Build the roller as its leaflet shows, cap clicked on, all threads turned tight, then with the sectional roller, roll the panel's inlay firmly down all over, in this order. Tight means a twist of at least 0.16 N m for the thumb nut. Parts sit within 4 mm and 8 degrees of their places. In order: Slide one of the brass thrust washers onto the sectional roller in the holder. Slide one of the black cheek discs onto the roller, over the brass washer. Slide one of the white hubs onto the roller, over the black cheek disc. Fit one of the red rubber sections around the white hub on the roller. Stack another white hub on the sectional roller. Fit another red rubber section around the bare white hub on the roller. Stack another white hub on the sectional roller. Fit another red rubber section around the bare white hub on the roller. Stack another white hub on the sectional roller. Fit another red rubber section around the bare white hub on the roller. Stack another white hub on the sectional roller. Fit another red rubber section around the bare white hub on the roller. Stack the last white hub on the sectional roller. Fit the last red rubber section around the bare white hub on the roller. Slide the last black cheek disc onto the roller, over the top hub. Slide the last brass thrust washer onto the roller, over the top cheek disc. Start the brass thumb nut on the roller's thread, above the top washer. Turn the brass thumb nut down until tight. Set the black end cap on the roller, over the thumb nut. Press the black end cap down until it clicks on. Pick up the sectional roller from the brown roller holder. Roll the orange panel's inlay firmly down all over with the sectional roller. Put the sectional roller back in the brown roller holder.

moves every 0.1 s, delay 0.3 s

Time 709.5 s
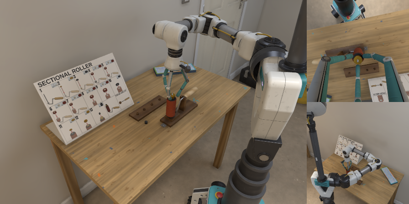C537 R526653473500600500402500478037t500475700i521512700m478513699e572593547

hold
Rt500503500i497498500m502499500
Rt500509500i492495500m507496500
Rt500511500i491495500m510494500
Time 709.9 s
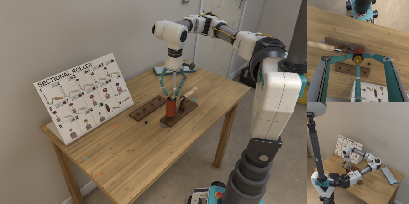C537 R526653473500600500415500447037t500475700i521512700m478513699e572593547

Rt500504499i495497498m505497499
Rt500506497i490494496m508495497
R500499498m509495496
Rt500507498
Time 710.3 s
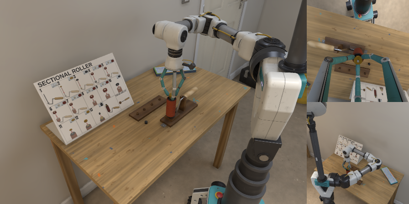C537 R526653473500600500415500447026t500482700i517510701m483510700e572593547

Rt500507498
hold
Ri490495496
Rm509495497
Rt500508498i489494496
R501498499500502500500m510494496
R501498499501513500500t500508497
R500498499501527500500i489494496
R500498499501543500500t500509497i488494496
R500498499500555500500m511493496e504495501
